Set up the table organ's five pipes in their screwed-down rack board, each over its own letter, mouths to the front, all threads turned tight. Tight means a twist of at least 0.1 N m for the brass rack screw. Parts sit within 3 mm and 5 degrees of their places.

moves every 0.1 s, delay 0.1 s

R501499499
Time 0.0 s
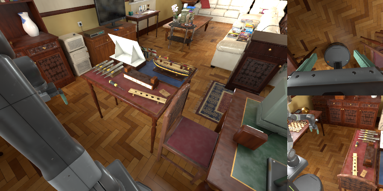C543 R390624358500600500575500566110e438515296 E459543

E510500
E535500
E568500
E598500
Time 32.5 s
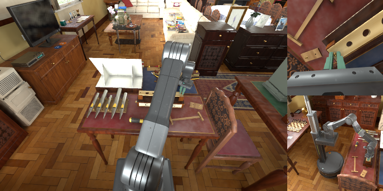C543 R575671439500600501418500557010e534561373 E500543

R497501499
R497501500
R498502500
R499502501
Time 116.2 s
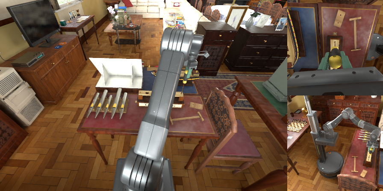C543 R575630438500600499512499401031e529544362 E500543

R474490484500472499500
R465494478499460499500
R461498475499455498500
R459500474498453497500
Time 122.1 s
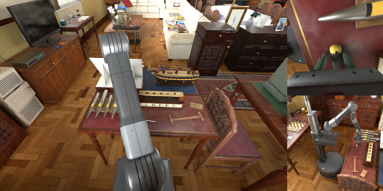C543 R484696396500600501511499599044e476548366 E500543

R483471509500513500500
R474472516500521500500
R463475523501530501500
R456479527501537501500
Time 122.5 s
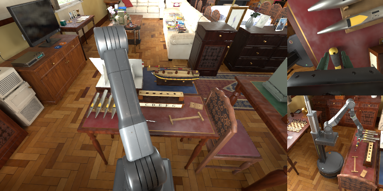C543 R474684402500600501536499593036e472542359 E500543

R452483529500540501500
R451487530500541501500
R451492530500542501500
R452496529499542501500
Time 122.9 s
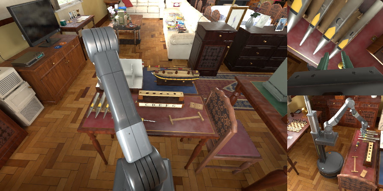C543 R453677415500600502584499555036e463546359 E500543

R457499526499538501500
R465500522500533500500
R475500514500523500500
R485500508500514501500
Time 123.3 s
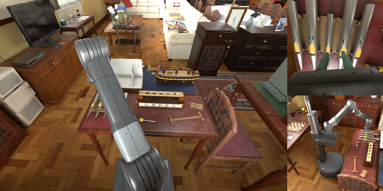C543 R435677426501600500600499504036e455555362 E500543

R494499504500507501500
R499499501
hold
hold
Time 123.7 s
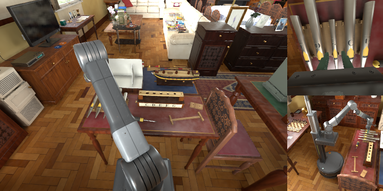C543 R432677428500600500600500495036e455556362 E500543

R501505499
R501512499
R500521499
R499527499
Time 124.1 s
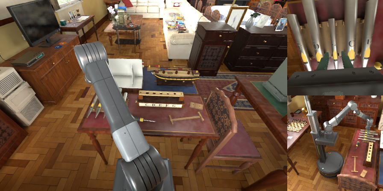C543 R432683428500600500600500495036e453560364 E500543

R500528499
R500524499
R501516499
R501509499
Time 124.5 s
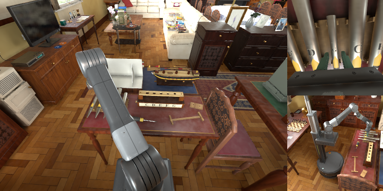C543 R432694427500600500600500495036e451567367 E500543

hold
R501500499
R501499499500500500464
hold
hold
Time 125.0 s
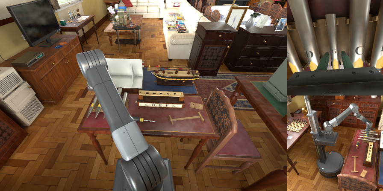C543 R432695427500600500600500495036e451567368 E500543

hold
hold
hold
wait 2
R501494499
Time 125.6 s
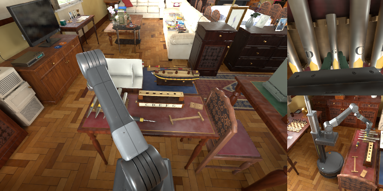C543 R432695427500600500600500495021e451567368 E500543

R501488499
R501480499501500500500
R503472500
R511467500503500501500
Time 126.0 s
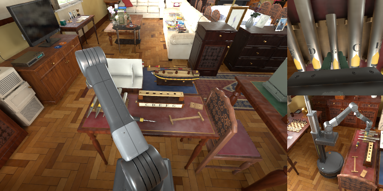C543 R432687427500600501600500495021e453562365 E500543

R521465502506500503500
R533465504510499504500
R543467505513499504500
R548469506516500504500
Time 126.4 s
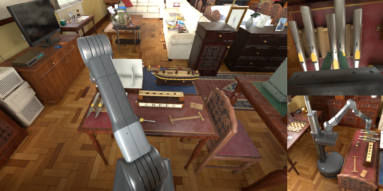C543 R446672429494599515600506496021e464546359 E500543

R551470506518500504500
R553470506518500504500
R554471506518500503500
R554473507519500502500
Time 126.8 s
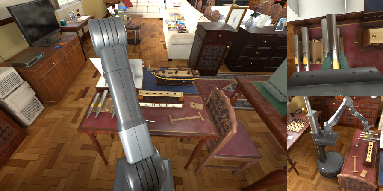C543 R468659433489590541599513499021e479533351 E500543

R555474507520501502500
R557475506520502502500
R558476506520502501500
R560478507520502499500
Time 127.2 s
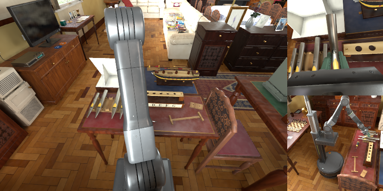C543 R493648436487574566599516502021e492528347 E500543

R561480508520503499500
R561482507520504498500
R561484506521504497500
R562486505521504497500
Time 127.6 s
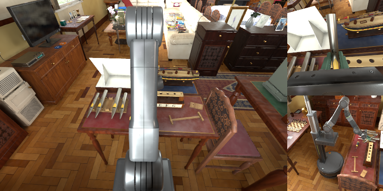C543 R520640439492550586599512502021e506529350 E500543

R562487505521504496500
R562488505522505495500
R560490504522505494500
R554492503520504494500
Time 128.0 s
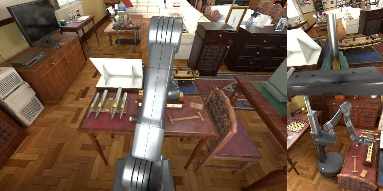C543 R547636442501521598600505498021e523539358 E500543

R546493502517503495500
R532495501513503497500
R519496500509502498500
R508497500
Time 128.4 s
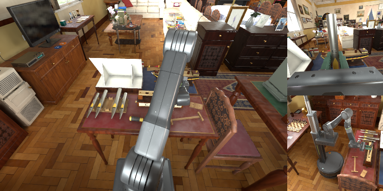C543 R562634443505501600600501495021e534548363 E500543

hold
hold
R498500499
hold
hold
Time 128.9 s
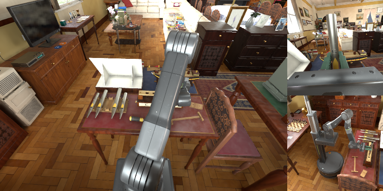C543 R563634443505500600600500495021e535548363 E500543

R498499499
hold
R498499499
hold
hold
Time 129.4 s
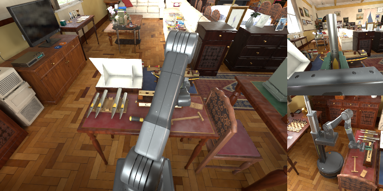C543 R563634443505500600600500495021e534548363 E500543

hold
R499503499
R499508499
R499516499
R499522499
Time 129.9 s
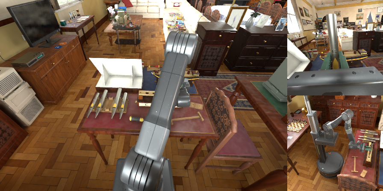C543 R562637443505500600600500495021e535551366 E500543

R500526499
R500525499
R499522499
R499516499
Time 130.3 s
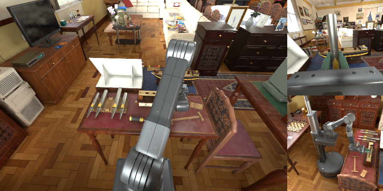C543 R563648443505500600600500495021e538561372 E500543

R499510499
R499505499
R499502498499500499500
R499500498498500500500
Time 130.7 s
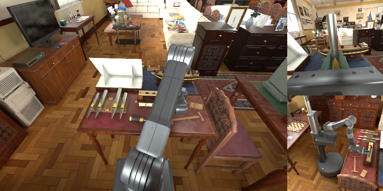C543 R563653443505500600600500495021e538564374 E500543

R499502498498500500500
R499503498498500500500
R499502498
hold
